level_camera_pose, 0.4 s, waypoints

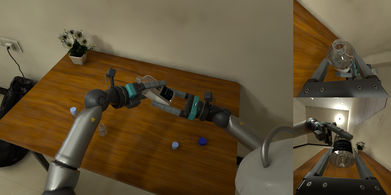R 51 541 499, -94 -11 32, 32 0 95, 67. L 43 521 515, 77 33 54, 48 -86 -16, 67. Camera 1458, 1 74 67, 100 -1 0
R513635375406489532532500595067 L511630379577533554548414484067

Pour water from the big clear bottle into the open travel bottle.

R513635375406488532532500595078 L511630379577533555548414484062
